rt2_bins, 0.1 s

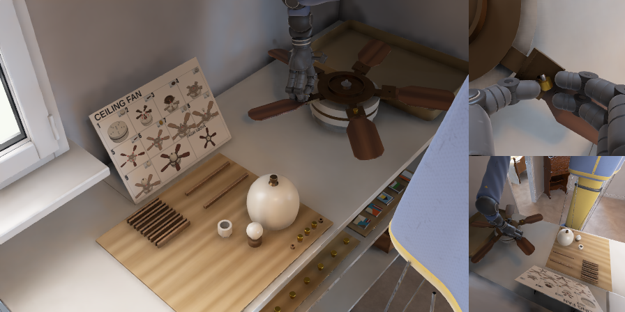R 896 -241 920, -23 6 -97, -40 90 15, 16, tips 0 -20 158, 15 19 159, -15 18 159. Base. Camera -250 747 1996, 64 -39 -66, -55 -84 -3

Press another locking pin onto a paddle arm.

0 128 128 128 125 128 123 229 128 126 129 128 129 129 128 130 129 128 128 128
